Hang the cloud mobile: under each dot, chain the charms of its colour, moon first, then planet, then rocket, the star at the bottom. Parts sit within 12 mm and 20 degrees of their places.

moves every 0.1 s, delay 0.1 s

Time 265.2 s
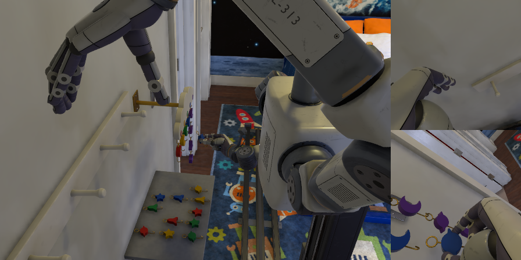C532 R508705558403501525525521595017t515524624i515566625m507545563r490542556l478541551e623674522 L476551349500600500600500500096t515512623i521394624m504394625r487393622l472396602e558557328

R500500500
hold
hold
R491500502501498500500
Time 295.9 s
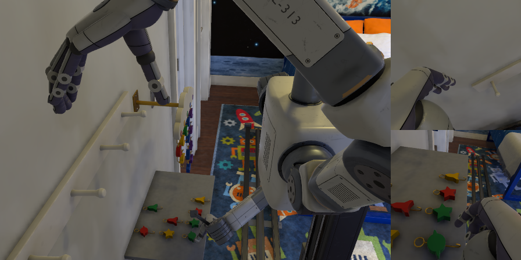C532 R503770488453587517534500594037t515512624i515583626m506544574r490541566l478539560e581704499 L476551349500600500600500500096t515512623i521394624m504394625r487393622l472396602e558557328

R487516506t500504500i500495500
R493513503i500495500
R496507501t500503500i500494500
R499503500t500504500i500494500
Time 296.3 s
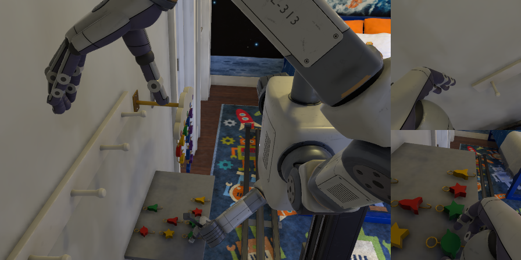C532 R497776491453587517534500594028t515517624i515576626m506544574r490541566l478539560e576705498 L476551349500600500600500500096t515512623i521394624m504394625r487393622l472396602e558557328

Rt500504500i500494500
Rt500504500i500494500
Rt500504500i500494500
Rt500504500i500494500
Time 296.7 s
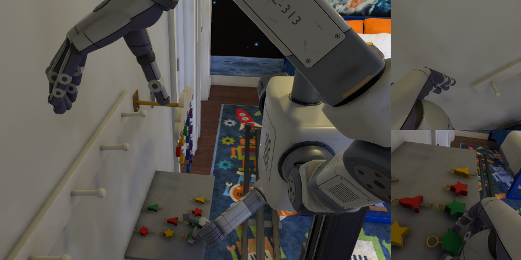C532 R497776491453587517534500594021t515521624i515570626m506544574r490541566l478539560e575705498 L476551349500600500600500500096t515512623i521394624m504394625r487393622l472396602e558557328

Rt500501500
R501500500t500504499i500495498l500500499
Rt501509498i501491497m500500497r500500497l500500498
R501498500t501513497i501489496l501500497e500500504
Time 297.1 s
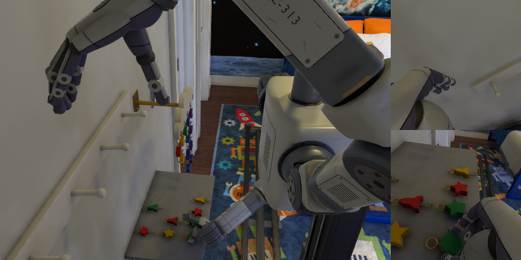C532 R497776491453587517534500594018t515522624i515566626m506544574r490541566l478539559e575705498 L476551349500600500600500500096t515512623i521394624m504394625r487393622l472396602e558557328

R503490500m500500497r500500497e504499506
R505479502500500502500i502489497m500500497r500500497l501501497
R508466511500500508500m500500497r500500497
R509456522501500515500m500500497r500500497l500500498
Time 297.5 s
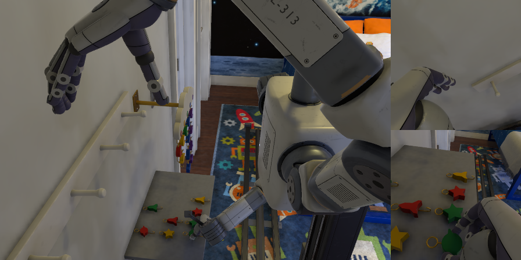C532 R498771491452586517534500594017t515523624i515566625m506544570r490541562l479540556e577704500 L476551349500600500600500500096t515512623i521394624m504394625r487393622l472396602e558557328

R510452531503501519500m500500497r500500497l500500498e533487535
R508453534503501521500e530485537
R507455535503501522500m500500497r500501497l500501498e527483537
R506456535503501523500e526481536
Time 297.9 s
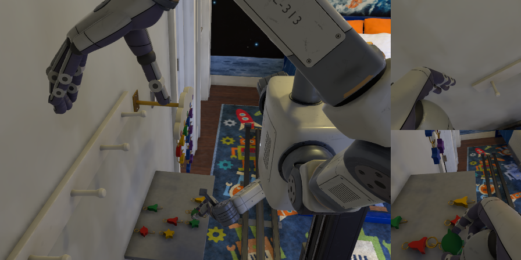C532 R501753502432571519533507594017t515523624i516566625m506544567r490541559l479540554e589700512 L476551349500600500600500500096t515512623i521394624m504394625r487393622l472396602e558557328

R506456535503501522500m500500497l500501498e523480535
R506457534503501522500m500501498r499501499e521479534
R506457534503501522500e518477533
R506457535503501522500e516476532
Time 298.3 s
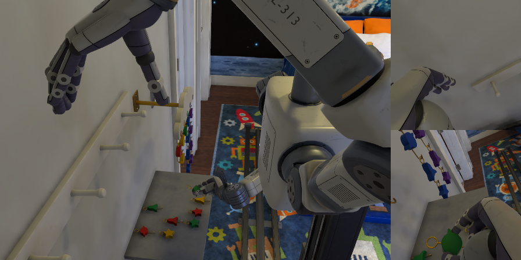C532 R503735516415548522532513594017t515523624i516566625m506544563r490542557l478541551e598692525 L476551349500600500600500500096t515512623i521394624m504394625r487393622l472396602e558557328

R506456536503501522500r500501499e514475532
R505457535503501522500
R505457534503501522500
R505458533503501521500
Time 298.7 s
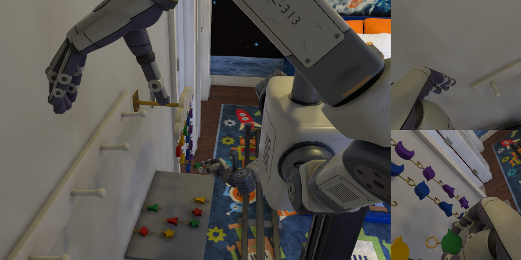C532 R504717529405521524528519594017t515523624i516566625m506545563r490543556l478541551e604683538 L476551349500600500600500500096t515512623i521394624m504394625r487393622l472396602e558557328

R504464528503501518500
R503473521502501514500
R501486512501501508500
hold
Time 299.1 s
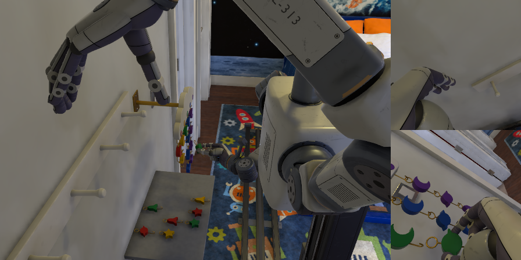C532 R505705539403501525524522595017t515523624i516566625m506545563r490543556l478541551e606674546 L476551349500600500600500500096t515512623i521394624m504394625r487393622l472396602e558557328

hold
hold
R492499502500498500500e493500506
R483498504500497501500e488501509
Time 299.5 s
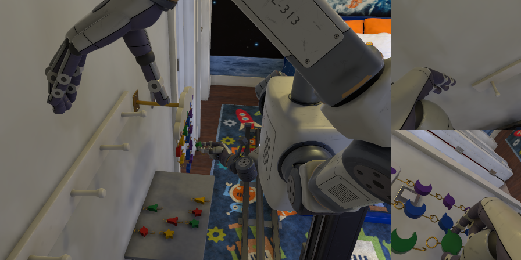C532 R505703540403498525524522594017t515523624i516566625m506545563r490543556l478541551e607674547 L476551349500600500600500500096t515512623i521394624m504394625r487393622l472396602e558557328

R479498505
R482500503500499500500
R488501502
R492502501500500501500
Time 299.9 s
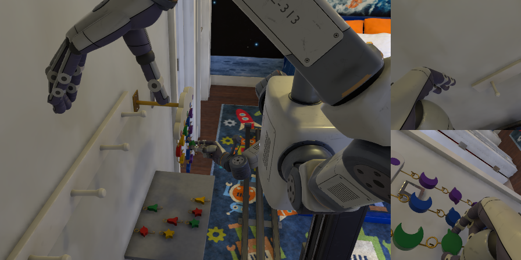C532 R498703541403497523521522595017t515523624i516566625m506545563r490543556l478541551e602675548 L476551349500600500600500500096t515512623i521394624m504394625r487393622l472396602e558557328

R494505501501500506500
R494509501502500512500
R494511501502500516500
R493511501502500517500
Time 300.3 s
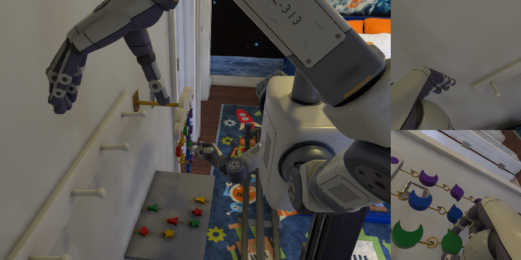C532 R496705542403487523519523595017t515523624i516566625m506545563r490543556l478541551e600678547 L476551349500600500600500500096t515512623i521394624m504394625r487393622l472396602e558557328

R493509500502499517500
R494507500502499516500
R496504500502500511500
hold
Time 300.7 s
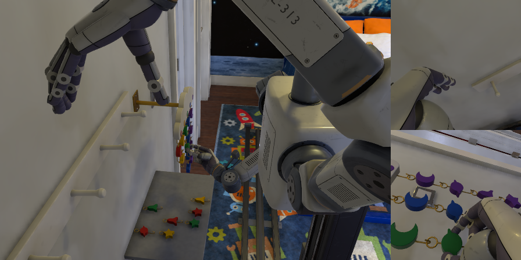C532 R493707542409465521513524596017t515523624i516566625m506545563r490543556l478541551e596684542 L476551349500600500600500500096t515512623i521394624m504394625r487393622l472396602e558557328

R500500500
hold
hold
R501500500t500506499i500494499
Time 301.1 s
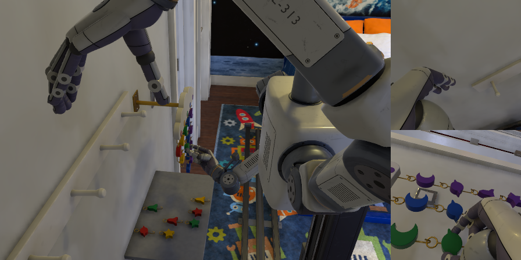C532 R493707542409463521513524596017t515523624i516566625m506545563r490543556l478541551e595686541 L476551349500600500600500500096t515512623i521394624m504394625r487393622l472396602e558557328

Rt501500500i500499500
R502500500t500498500i500502500
R505501500t500496500i501504500
R515503498499500497500t499495500i500508500m500499503r500499502l500499502
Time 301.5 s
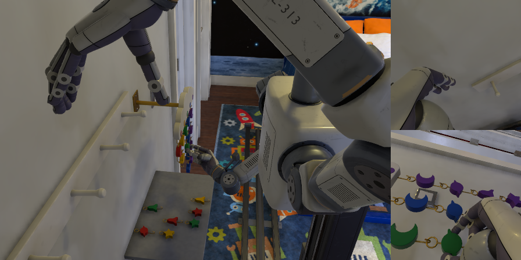C532 R494707542409464521513524596020t515521624i516568625m506545563r490543556l478541551e595686541 L476551349500600500600500500096t515512623i521394624m504394625r487393622l472396602e558557328

R524508496499499493500m500499506r500497503l500499504e515488505
R526520493500498488500t500499500r500498506l500499503e516488505
R521534491501497484500m500500506r500499504l501499505e510493501
R512545490501496481500m500500505l501499504e504500496
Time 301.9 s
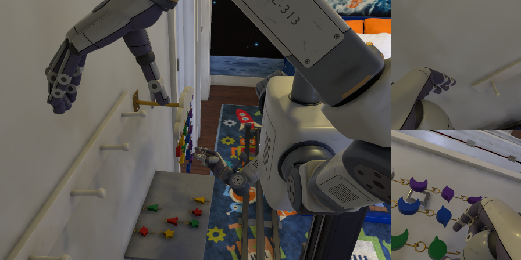C532 R502712540406474520514522596027t515518624i515575626m506544569r490540560l478540555e600682542 L476551349500600500600500500096t515512623i521394624m504394625r487393622l472396602e558557328

R505550490501496480500m500500504r500500502l501499504e499504494
R500552491501495480500m500500503r500500502l500500502e495508494
R499552491502495480500r500500502e493509493
R500552491502495480500r500500502l500500501e492510492
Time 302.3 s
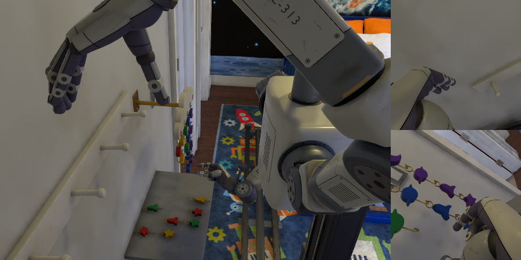C532 R504733536401499514514517598026t515518624i515575626m506544574r490540563l478539559e600683541 L476551349500600500600500500096t515512623i521394624m504394625r487393622l472396602e558557328

R500551491502496480500r500500502e491511491
R498550491501496480500r500500502
R495547492501495480500
R486538493501495479500
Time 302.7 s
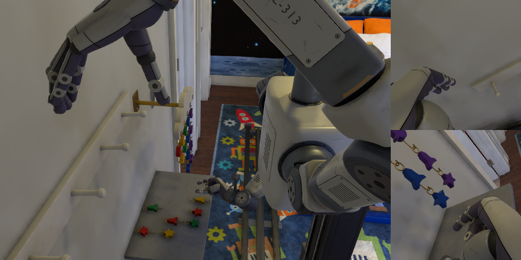C532 R503753533403524509512511599026t515518624i515575626m506544574r490540566l478539560e597687537 L476551349500600500600500500096t515512623i521394624m504394625r487393622l472396602e558557328

R477528495501495479500
R466516498501495480500
R460509500502495480500e473507505
R456505501502495480500e469508506
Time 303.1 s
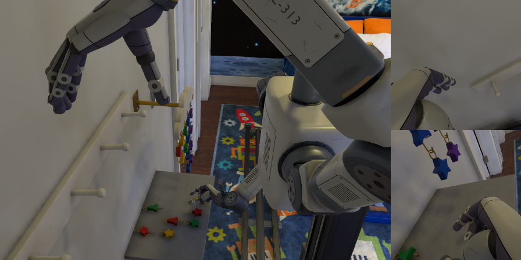C532 R494764531413548503507506600026t515518624i515575626m506544574r490540566l478539560e591691535 L476551349500600500600500500096t515512623i521394624m504394625r487393622l472396602e558557328

R454504500502495480500e465509504
R454505500501495480500e462509501
R454505500501495480500e458508500
R455505500502496479500
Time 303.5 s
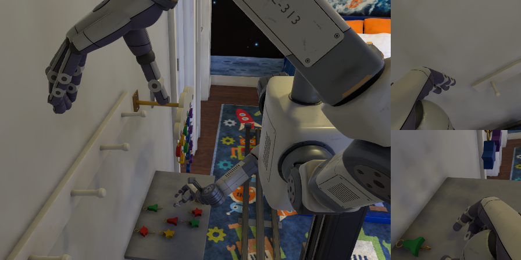C532 R479767530426567500503503600026t515518624i515575626m506544574r490540566l478539560e578694537 L476551349500600500600500500096t515512623i521394624m504394625r487393622l472396602e558557328

R456505500502496480500
R463504500501496483500
R472503500501497487500
R485502500501498493500e485503493
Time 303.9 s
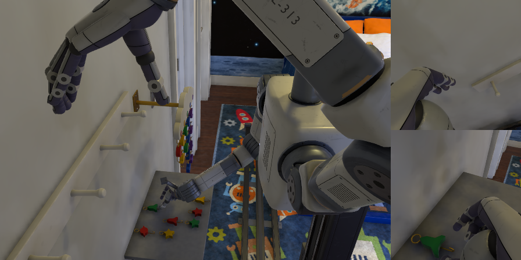C532 R462769530447584498497501600026t515518624i515575626m506544574r490540566l478539560e561697535 L476551349500600500600500500096t515512623i521394624m504394625r487393622l472396602e558557328

hold
hold
hold
hold
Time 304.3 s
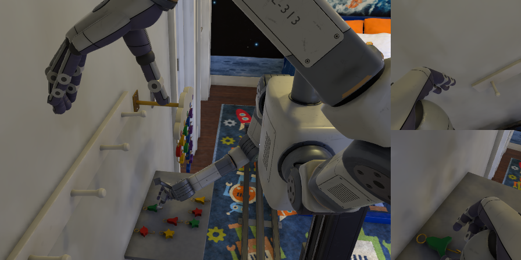C532 R460770530450587498496500600026t515518624i515575626m506544574r490540566l478539560e557698533 L476551349500600500600500500096t515512623i521394624m504394625r487393622l472396602e558557328

R491505500t500505500i500495500e494504490
R482510500e488507481
R480515499i500495500e483507479
R486516499t500504500i500495500
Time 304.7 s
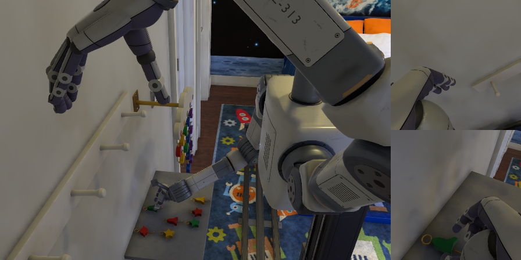C532 R456772530450586498496500600020t515522624i516571626m506544574r490540566l478539560e555699529 L476551349500600500600500500096t515512623i521394624m504394625r487393622l472396602e558557328

R493513499i500495500
R496507500t500503500i500495500
R499503500t500504500i500495500
Rt500504500i500495500
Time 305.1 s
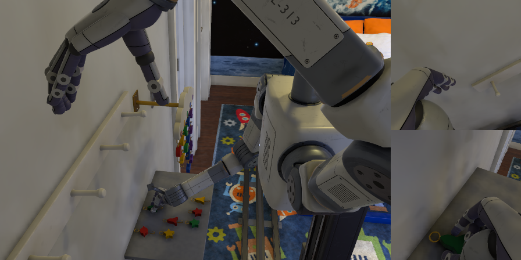C532 R453777530450587498496500600014t515526624i516566626m506544574r490540566l478539560e551700525 L476551349500600500600500500096t515512623i521394624m504394625r487393622l472396602e558557328

Rt500504500i500494500
Rt500504500i500494500
Rt500504500i501494500
Rt499500500i500498500
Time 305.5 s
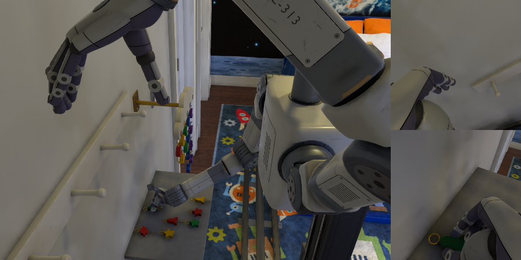C532 R453777530450586498496500600007t515530624i516560626m506544574r490540566l478539560e550700525 L476551349500600500600500500096t515512623i521394624m504394625r487393622l472396602e558557328

Rt500504499i501495498m500500499r500500499
R502495501t500509497i501491496m500500497r500500497l501500497
R506485501t501512497i502489496
R517474501500501505500m500500497r500500497
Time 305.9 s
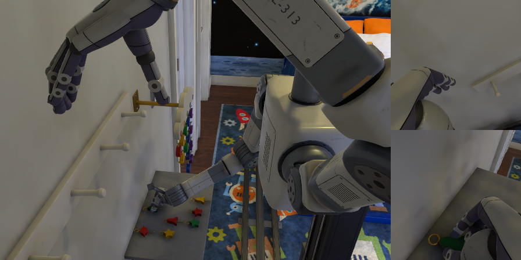C532 R453776530450587498496500600006t515530624i516558625m506544573r490540564l479539558e551700525 L476551349500600500600500500096t515512623i521394624m504394625r487393622l472396602e558557328

R533467502500502511500i502489497m500500497r500500497l501500497
R546465503501502517500m500500497
R552465504501503520500i501489496m500500497r500500497
R554467504501503522500m500500497r500500497l500500498e562483515
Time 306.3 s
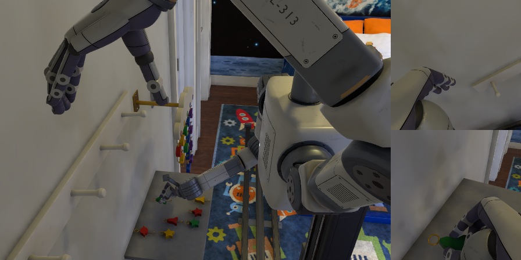C532 R466763531438578500498499600005t515531624i516558626m506544569r490540561l479539555e566698531 L476551349500600500600500500096t515512623i521394624m504394625r487393622l472396602e558557328

R553468504501503523500e558480513
R553469504502503523500t502512496m500500497r500501498l500500498e555477510
R553469504502503523500e551476506
R553469504501503523500m500500497r500501498l500501499e546475504
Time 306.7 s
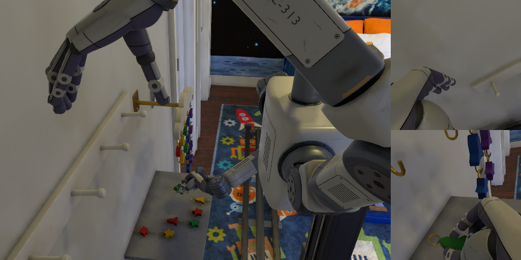C532 R485750533418557504503498600005t515531624i516558625m507544566r491540558l479539553e589691537 L476551349500600500600500500096t515512623i521394624m504394625r487393622l472396602e558557328

R554469504501503523500e542474503
R547469505501503523500e533477502
R539469506502504523500t501511497m500501499r499501499l500501499e525481501
R523469508501504523500
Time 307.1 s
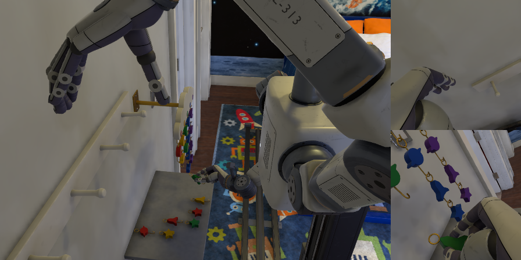C532 R504737535405531508508498600005t515531624i516558625m507544564r491541557l479540552e605681539 L477550349500600500600500500096t515512623i521394624m504394625r487393622l472396602e558557328

R507470510501503523500
R495473511501503521500r500502499l500501499
R492478510501502517500
R494486506501502510500
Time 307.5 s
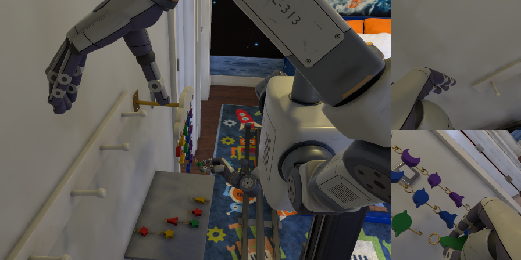C532 R506725539401503512512500599006t515531624i516558625m507545563r490543556l478542551e608679539 L476551349500600500600500500096t515512623i521394624m504394625r487393622l472396602e558557328

R497494503501501505500
hold
R501500500
hold
